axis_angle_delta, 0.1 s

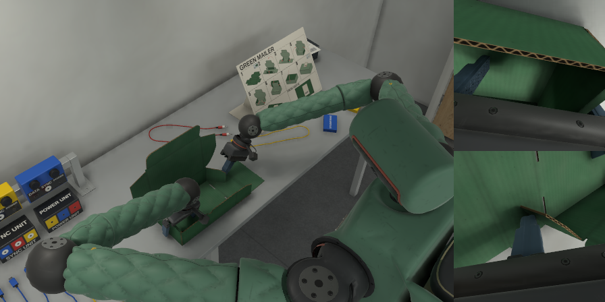R 707 -124 31, 6 61 -79, 1 79 61, 0. L 660 134 18, 23 3 -97, 4 100 4, 109. Base. Camera -109 674 1296, 50 -50 -71, -71 -70 0

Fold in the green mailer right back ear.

right position: -1.0 1.5 0.5; rotation: -0.74 -0.63 -0.23 6.6; gripper: 0.0
left position: 0.0 0.0 -0.9; rotation: 0.99 -0.07 0.09 2.0; gripper: 11.0
base: 0.0 0.0 0.0
